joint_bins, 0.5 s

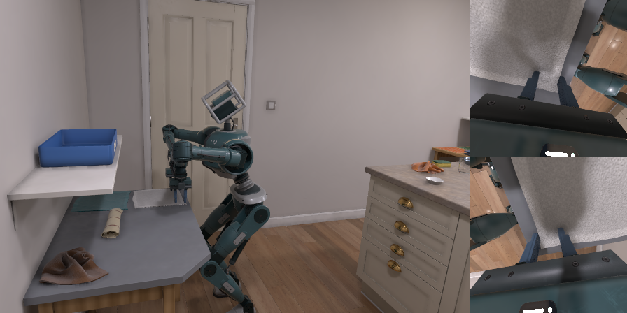R joints 96 44 -110 136 81 -75 4, 294 -136 775, 1 1 -100, 100 -2 1, 36. L joints 105 23 -116 128 88 -66 10, 298 63 775, 1 0 -100, -100 3 -1, 38. Torso joints 265. Base. Camera 567 1673 1426, -32 -92 -24, -95 32 4

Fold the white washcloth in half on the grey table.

128 128 129 125 129 128 124 70 128 128 128 124 130 127 123 57 128 128 128 128
